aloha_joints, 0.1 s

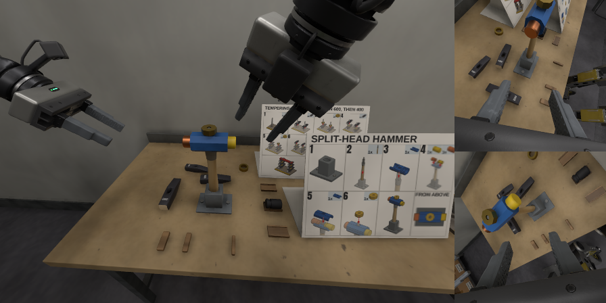R joints 150 47 -104 126 -62 76 118, 339 -114 357, 43 19 -88, -56 -71 -43, 52. L joints 75 44 -41 85 113 -100 133, 473 171 302, -5 -71 -70, -100 6 0, 55. Torso joints 330. Base. Head -12 35. Camera 126 -18 461, 80 -17 -57, -21 -98 0
[1.316, 0.768, -0.714, 1.475, 1.969, -1.739, 2.328, 0.50, 2.626, 0.823, -1.823, 2.196, -1.079, 1.319, 2.067, 0.47, 0.330, 0.000, 0.000, 0.000, -0.210, 0.612]

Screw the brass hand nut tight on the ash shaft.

done
